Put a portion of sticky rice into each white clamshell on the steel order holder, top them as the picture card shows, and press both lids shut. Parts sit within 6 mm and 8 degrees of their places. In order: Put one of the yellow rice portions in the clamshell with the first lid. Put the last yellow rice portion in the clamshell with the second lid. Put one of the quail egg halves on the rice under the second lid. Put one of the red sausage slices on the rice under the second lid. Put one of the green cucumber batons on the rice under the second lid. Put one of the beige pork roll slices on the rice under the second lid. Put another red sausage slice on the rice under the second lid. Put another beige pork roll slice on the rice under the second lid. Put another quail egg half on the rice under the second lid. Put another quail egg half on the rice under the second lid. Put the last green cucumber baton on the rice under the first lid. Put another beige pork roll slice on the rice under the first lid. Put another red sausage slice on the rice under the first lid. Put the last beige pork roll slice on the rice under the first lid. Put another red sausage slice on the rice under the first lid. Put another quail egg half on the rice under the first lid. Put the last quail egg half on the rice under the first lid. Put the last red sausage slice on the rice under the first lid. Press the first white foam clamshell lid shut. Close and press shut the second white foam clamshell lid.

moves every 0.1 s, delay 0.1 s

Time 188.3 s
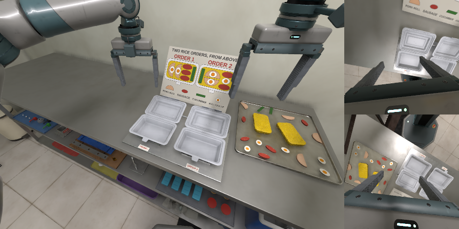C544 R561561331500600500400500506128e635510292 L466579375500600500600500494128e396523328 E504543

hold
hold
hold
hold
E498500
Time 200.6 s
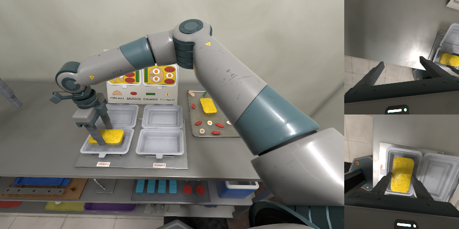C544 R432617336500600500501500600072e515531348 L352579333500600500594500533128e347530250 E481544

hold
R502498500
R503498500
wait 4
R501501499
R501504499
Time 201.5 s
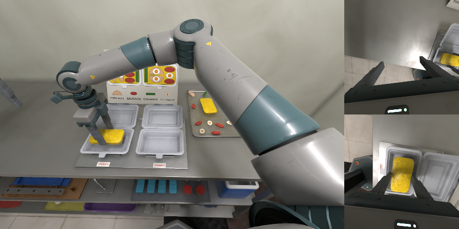C544 R432617337500600500501500600072e515531348 L352579333500600500594500533128e346530250 E481544

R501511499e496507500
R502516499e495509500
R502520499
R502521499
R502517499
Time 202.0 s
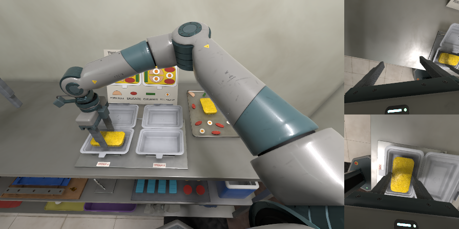C544 R433622337500600500501500600072e514533349 L352579333500600500594500533128e347530250 E481544

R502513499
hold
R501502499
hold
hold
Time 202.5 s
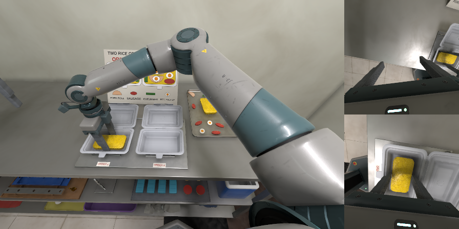C544 R433627336500600500501500600072e514536349 L352579333500600500594500533128e347530250 E481544

hold
R501500499500500500510
R501500499500500500503
R501498500
R501492500
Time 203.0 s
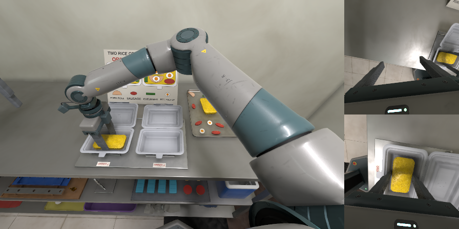C544 R433627336500600500501500600074e514536349 L352579333500600500594500533128e346530250 E481544

R503485501500501500500
R514474506500505500500
R528468513500510500500
R544470522500516500500
R556476529500520500500
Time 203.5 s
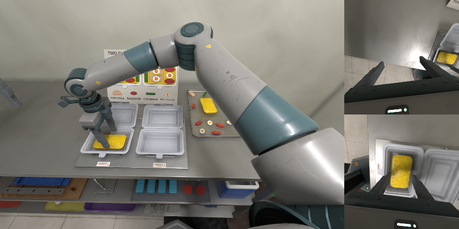C544 R436621338500600500506500600075e518532350 L352579333500600500594500533128e347530250 E481544

R564482533500522500500e562484513
R567485535500523500500e565486511
R568486535500523500500e565488508
R568486534500523500500e566491505
R568487535500523499500e564493502
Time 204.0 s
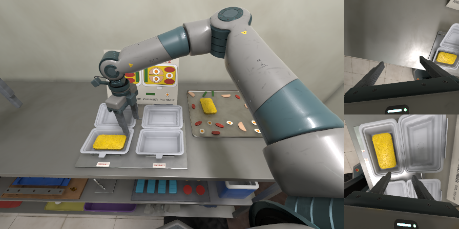C544 R459614351500600500534500594075e542526354 L352579333500600500594500533128e346530250 E481544

R568487535500524499500e563494499
R568488535500524499500e561495496
R569488535500524500500e560498494
R569490535500523500500e559500492
R569491535500523500500e557502490
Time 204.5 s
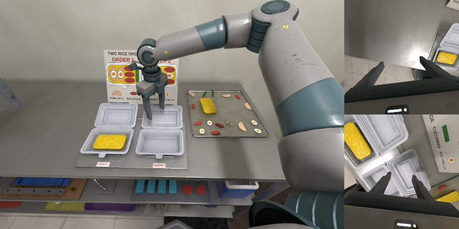C544 R487609367500600501564500577075e572522353 L352579333500600500594500533128e346530250 E481544

R569495535500523499500e553504489
R569497536500523499500e550506488
R569501536500523499500e546508488
R569505535500523500500e543511488
R568510535500524500500e540513488
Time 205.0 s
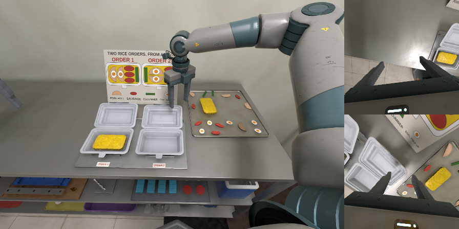C544 R511607380500600500583500555075e589524350 L352579333500600500594500533128e346530250 E481544

R567515534500524500500
R566520534501524500500
R565524534501523499500
R564527533501523499500
R560527531500522499500
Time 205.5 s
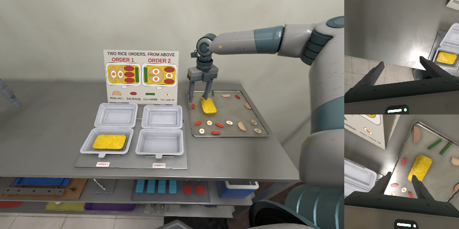C544 R537613394500600500597500526075e605530345 L351579333500600500594500533128e346530250 E481544

R544524522500516500500e511514497
R526520512
R510513504
hold
hold
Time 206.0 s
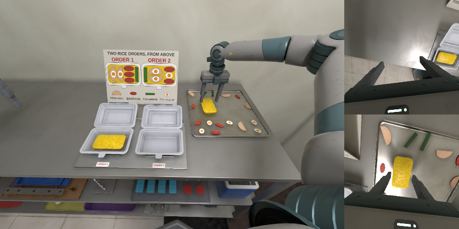C544 R552623402499600499600501506075e611535343 L351579333500600500594500533128e346530250 E481544

hold
hold
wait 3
R499499499
R498499499
hold
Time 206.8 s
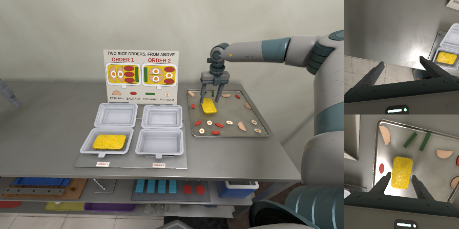C544 R552623402500600500600500506075e611536343 L351579333500600500594500533128e346530250 E481544

hold
hold
hold
R500501499500500500508
R500504499
R500510498
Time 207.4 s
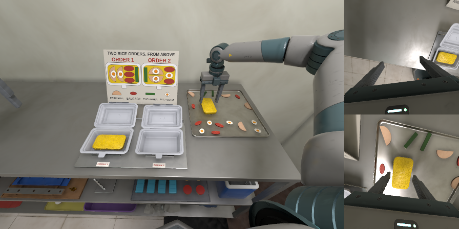C544 R552624402500600500600500506083e610536343 L351579333500600500594500533128e346530250 E481544

R500514498501499500500
R500514498
R500511499
R501506499
R501503499500500500500
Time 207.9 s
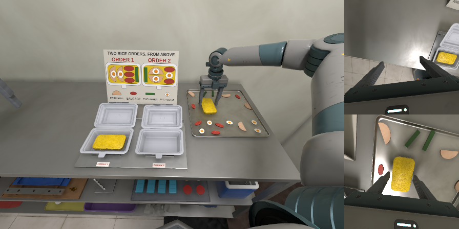C544 R552629402500600500600500507083e610538343 L351579333500600500594500533128e346530250 E481544

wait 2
R500499499
hold
R500499499500500500496
hold
R500499499500500500496
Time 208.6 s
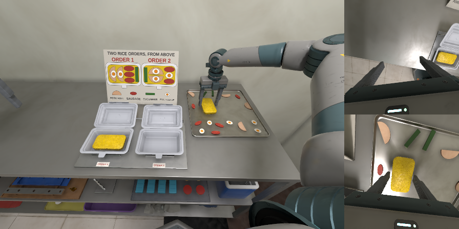C544 R552629402500600500600500507079e610538344 L351579333500600500594500533128e346530250 E481544

hold
R500499499500500500496
hold
R500498499
R500493499500500500496
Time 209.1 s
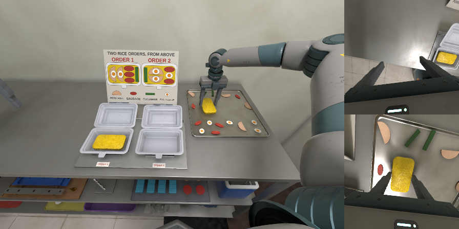C544 R552629402500600500600500507073e610538344 L351579333500600500594500533128e346530250 E481544

R499485498500499500500
R493475492500494500506
R486469484500489500500
R477466475500483500500
R471468468500478500500
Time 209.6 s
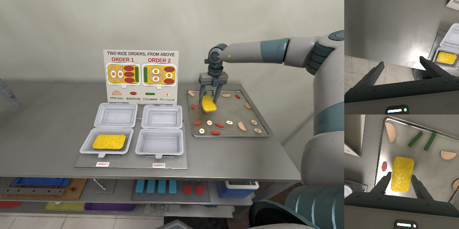C544 R548621398500600500599500516072e611535342 L351579333500600500594500533128e346530250 E481544

R466470464500476500500e493483500
R465473462500475500500e489483502
R464474461500475500500e487483503
R463475460499474500500e485485504
R463477460499474500500e483486505
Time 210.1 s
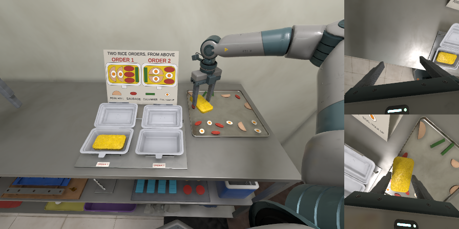C544 R535611384500600501588499548072e608528342 L351579333500600500594500533128e346530250 E481544

R462480459499474500500e481486506
R462485459500475500500
R461490458500475500500
R461496457500475500500
R461502457499475500500
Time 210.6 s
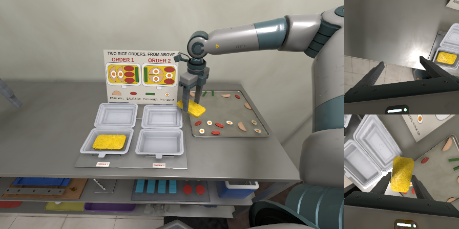C544 R521606370500600501569499573072e602524344 L351579333500600500594500533128e346530250 E481544

R461506457499475500500e467497513
R461508458499474500500e464499514
R461510458499474501500e462499513
R461511458499474501500e460500513
R461511458500475501500
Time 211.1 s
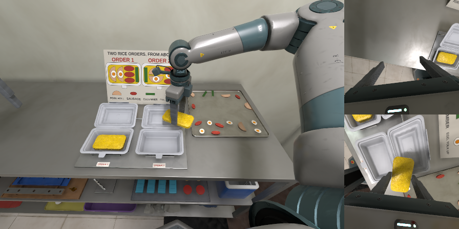C544 R506609354501600500539499592072e590522349 L351579333500600500594500533128e346530250 E481544

R461511458500475500500
R462512459500476500500
R464513461499477500500
R474513471499483501500
R486513483
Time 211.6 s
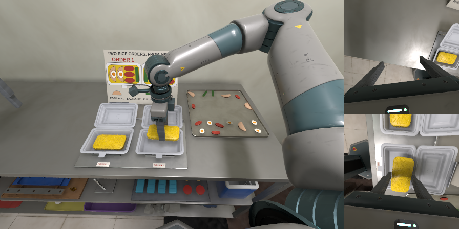C544 R490614338501600501507499600072e572523354 L352579333500600500594500533128e346530250 E481544

R495509492
hold
hold
hold
hold
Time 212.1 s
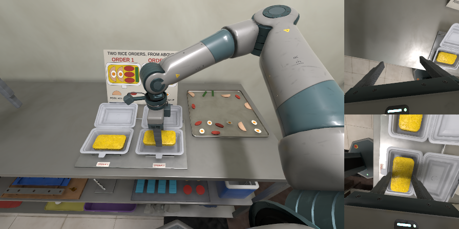C544 R488617335500600500501500600072e567525355 L352579333500600500594500533128e346530250 E481544

hold
hold
R502499500
R503499500
hold
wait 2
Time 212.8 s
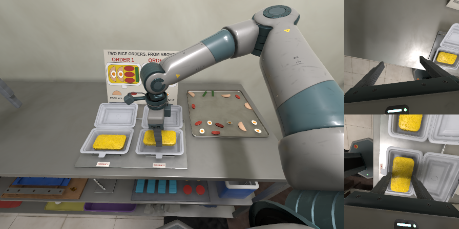C544 R488617335500600500502500600072e567525355 L352579333500600500594500533128e346530250 E481544

hold
R501501499
R501504499
R501511499e496505502
R502516500
R502520500
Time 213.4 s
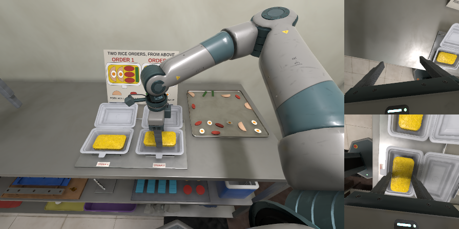C544 R488620335500600500502500600072e567526355 L352579333500600500594500533128e346530250 E481544

R502521500501500500500
R501518499
R501513499
hold
hold
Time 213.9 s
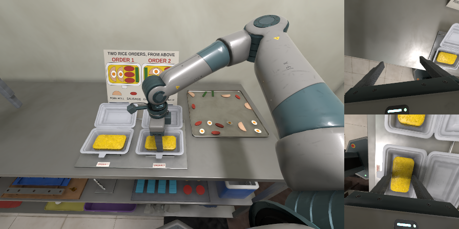C544 R488627336500600500502500600072e565530356 L352579333500600500594500533128e346530250 E481544

hold
hold
R502500499500500500510
R502500499500500500503
R502496499
R501489499
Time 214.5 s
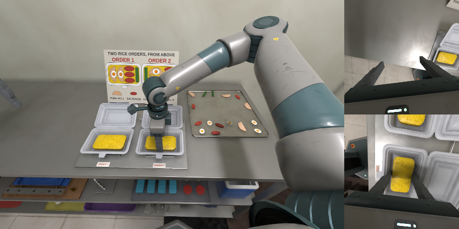C544 R488627336500600501502499600075e565531357 L352579333500600500594500533128e346530250 E481544

R509481502500501500500
R522473508500503500500
R540473515500504500500e547485488
R556479520500506500500
R566487524500507500500
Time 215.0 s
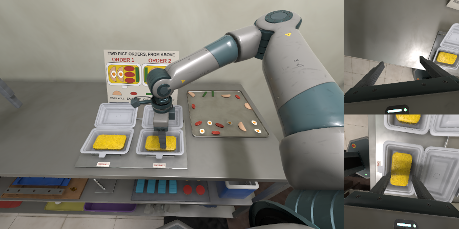C544 R494621338500600500504499600075e573527355 L352579333500600500594500533128e346530250 E481544

R571493525500507500500
R572496526500507500500e574512474
R573499527500507499500e571513471
R573502527500508499500e568516468
R573505527500508499500e563518466
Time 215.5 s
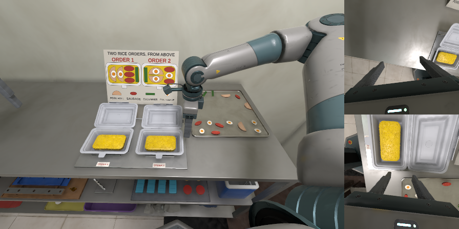C544 R520617348500600500513500599075e602529346 L351579333500600500594500533128e346530250 E481544

R573508526500508500500e560520463
R573509526500508500500
R573509526500507499500
R572509526501507499500
R572510526501507499500
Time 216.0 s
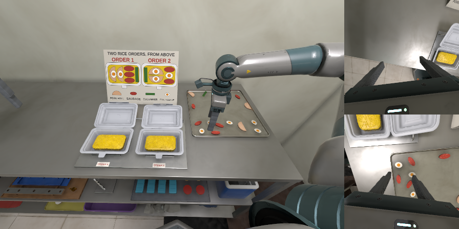C544 R548620359499600500524500597075e627537331 L351579333500600500594500533128e346530250 E481544

R572511526500508499500e534520466
R561512522500507499500e525514473
R540513514
R520512507
hold
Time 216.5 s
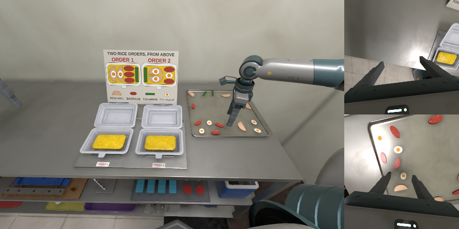C544 R574625369500600500533501595075e640545318 L351578334500600500594500533128e345530251 E481544

hold
hold
hold
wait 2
R499499499
R498499499
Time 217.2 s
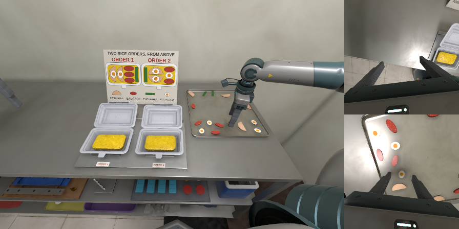C544 R575627370500600500533500594075e641545318 L351579334500600500594500533128e346530251 E481544

hold
hold
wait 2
R500502499500500500460
R500505499500500500460
R500509499500500500460
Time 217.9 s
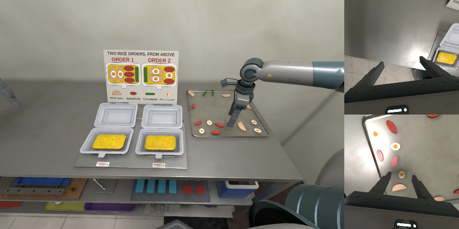C544 R574627370500600500533500594075e641545318 L351579334500600500594500533128e346530251 E481544

R500511499
R500511499
R500510499501500500486
R500507499
hold
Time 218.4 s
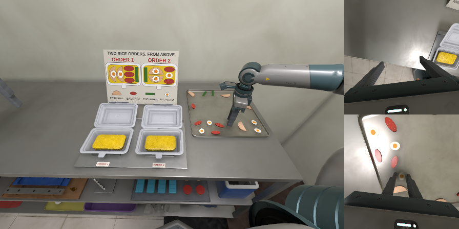C544 R574631370500600500533500594032e640546319 L351579334500600500594500533128e346530251 E481544

hold
hold
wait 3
R500499499500500500497
R500499499500500500496
hold
